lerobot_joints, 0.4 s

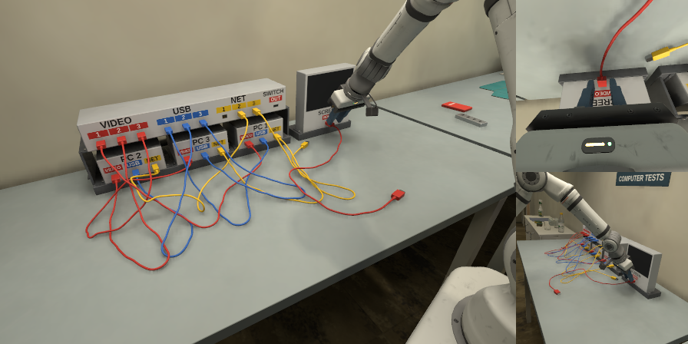R joints 37 33 98 34 20 -50, 624 -364 66, 53 -15 -83, 27 96 0, 28. Torso joints 404. Camera 141 381 412, 65 -55 -53, -67 -74 -5
{"j1.pos": 36.6, "j2.pos": 33.3, "j3.pos": 97.9, "j4.pos": 34.5, "j5.pos": 20.4, "j6.pos": -50.2, "grip.pos": 25, "t1.pos": 404.5}

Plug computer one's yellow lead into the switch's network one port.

{"j1.pos": 34.2, "j2.pos": 28.2, "j3.pos": 95.7, "j4.pos": 9.0, "j5.pos": 34.3, "j6.pos": -19.0, "grip.pos": 25, "t1.pos": 404.4}
